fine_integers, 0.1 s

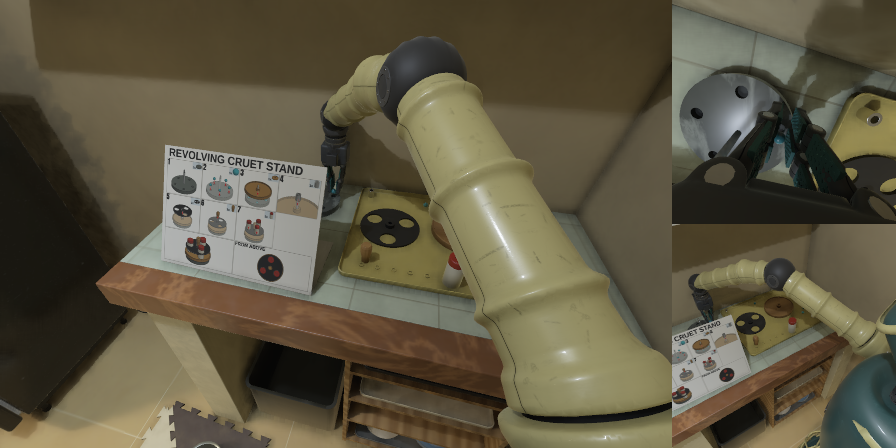R 989 -116 53, 0 0 -100, -38 -93 0, 15. Base. Camera 135 -11 596, 76 -10 -64, -12 -99 0
98862,-11649,5335,-30793,6023,81,1458,0,0,0

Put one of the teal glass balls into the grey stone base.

98999,-11578,3997,-30819,6034,-13,1089,8,0,1
